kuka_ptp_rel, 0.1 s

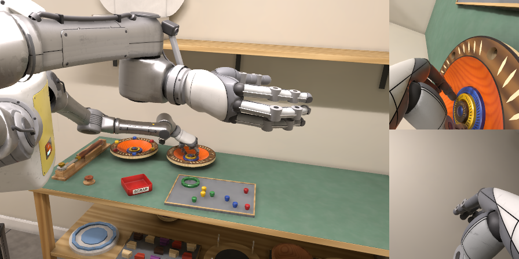R joints 14 118 11 128 -138 80 5, 552 -477 637, 100 -1 0, -1 -99 -13, 104, tips 9 -10 133, 25 112 135, 7 113 135, -11 113 131. L joints 20 51 -21 78 41 -38 -24, 699 571 46, 28 41 -87, -86 51 -3, 27, tips 14 -21 134, 16 -80 136, 7 -48 75, -11 -43 68. Torso joints 848. Base. Camera 285 -930 749, 26 90 -34, 96 -26 4

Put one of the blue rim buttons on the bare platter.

L: GRIP(26.2)
L: SET_middle({middle_x 0.0, middle_y 0.9, middle_z 1.0})
